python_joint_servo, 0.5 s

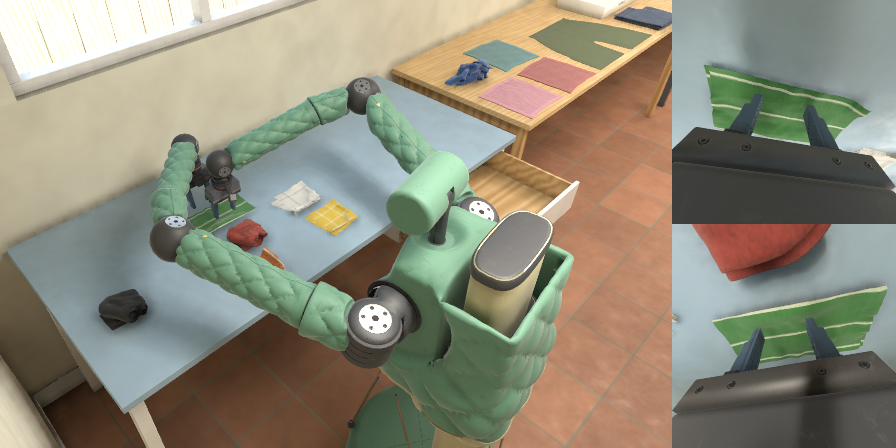R joints 113 18 -115 91 -76 71 -106, 836 36 855, 13 -2 -99, 11 99 -1, 59. L joints 103 18 -106 66 111 -90 -141, 942 48 854, -14 2 -99, -11 -99 0, 59. Torso joints 460. Base. Camera -353 895 2031, 48 -58 -66, -78 -63 -1
right.servo_j([1.976, 0.320, -2.012, 1.593, -1.327, 1.237, -1.859])
right.gripper.move(0.059)
left.servo_j([1.790, 0.313, -1.851, 1.153, 1.930, -1.569, -2.464])
left.gripper.move(0.059)
torso.move(0.460)
base.move(0.000, 0.000, 0.000)

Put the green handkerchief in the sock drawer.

right.servo_j([1.969, 0.299, -2.014, 1.575, -1.327, 1.229, -1.852])
left.servo_j([1.789, 0.308, -1.851, 1.173, 1.930, -1.558, -2.439])
